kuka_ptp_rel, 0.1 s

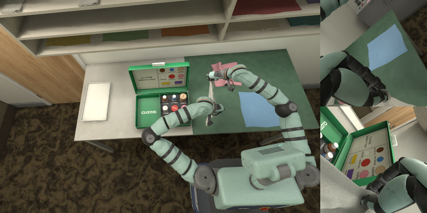R joints 111 26 -66 56 113 -63 -5, 650 105 298, 30 8 -95, 30 94 17, 0, tips 13 29 104, 17 38 104, 4 36 104. L joints 107 78 -65 121 134 -71 20, 424 103 298, 1 0 -100, -34 94 -1, 0, tips 13 -26 104, 17 -37 104, 3 -36 104. Torso joints 180. Base. Camera 94 363 1209, 40 5 -92, -3 -100 -7

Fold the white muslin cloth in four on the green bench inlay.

; hold
